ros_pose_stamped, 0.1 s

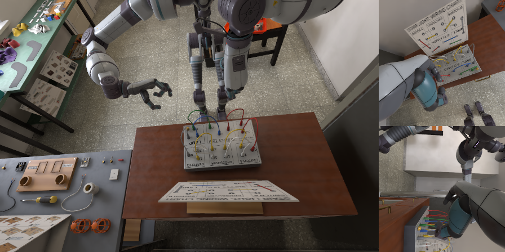R 511 -235 156, 59 67 -45, -63 73 26, 38, tips 23 18 143, 22 98 145, 9 54 93. L 600 41 324, -49 -9 -87, -85 -15 50, 8, tips 24 -38 133, 26 -78 136, 9 -54 93. Base. Camera 1030 -27 799, -49 -12 -86, 3 99 -16
right_pose: {position: {x: 0.5115, y: -0.2346, z: 0.1564}, orientation: {x: -0.232, y: 0.820, z: 0.285, w: 0.439}}
right_gripper: {position: 0.0377}
right_thumb: {thumb_x: 0.0227, thumb_y: 0.0182, thumb_z: 0.1431}
right_index: {index_x: 0.0223, index_y: 0.0982, index_z: 0.1449}
right_middle: {middle_x: 0.0088, middle_y: 0.0543, middle_z: 0.0930}
left_pose: {position: {x: 0.5999, y: 0.0407, z: 0.3243}, orientation: {x: 0.740, y: -0.622, z: -0.164, w: 0.198}}
left_gripper: {position: 0.0077}
left_thumb: {thumb_x: 0.0242, thumb_y: -0.0383, thumb_z: 0.1332}
left_index: {index_x: 0.0263, index_y: -0.0783, index_z: 0.1356}
left_middle: {middle_x: 0.0086, middle_y: -0.0545, middle_z: 0.0930}
base: {forward: 0.0000, left: 0.0000, turn_left: 0.000}

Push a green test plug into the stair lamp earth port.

finished: true
